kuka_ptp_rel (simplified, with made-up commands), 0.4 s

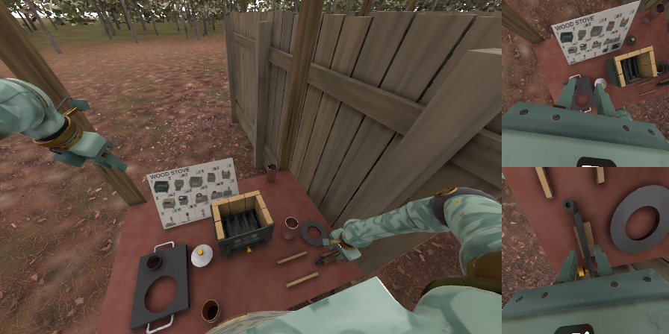R joints 48 59 -119 75 72 -24 -44, 258 -461 63, 4 -1 -100, 100 1 4, 32. L joints 86 48 -74 97 113 -100 50, 530 230 532, 30 -17 -94, -48 -88 0, 36. Torso joints 516. Base. Head -17 43. Camera 101 -25 839, 70 -22 -68, -30 -96 0

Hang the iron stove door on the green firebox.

R: PTP_REL {A1 0.04, A2 -0.07, A3 -0.08, A4 -0.11, A5 0.34, A6 0.04, A7 -0.33}
R: GRIP(0.0)
